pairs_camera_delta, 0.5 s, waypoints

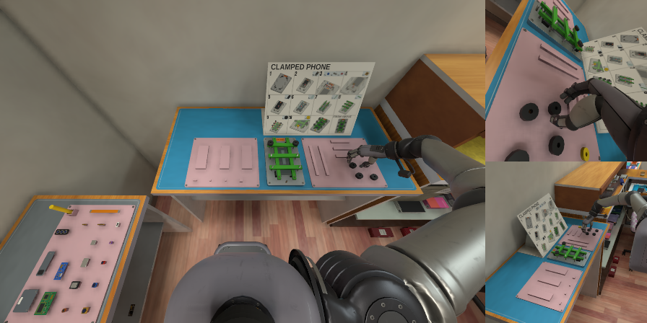R 465 6 664, 0 51 86, -82 -50 29, 34, tips 12 16 105, 20 62 106, 5 62 105, -8 34 56. Base. Head 0 59. Camera 603, 0 -52 -86

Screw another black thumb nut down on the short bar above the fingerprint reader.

position x=+0 y=+9 z=+14 grip=-6 thumb thumb_x=+0 thumb_y=+5 thumb_z=+0 index index_x=+0 index_y=-5 index_z=+0 middle middle_x=+0 middle_y=-4 middle_z=+0 ring ring_x=+0 ring_y=+0 ring_z=-1 | base forward=+0 left=+0 turn_left=+0.0
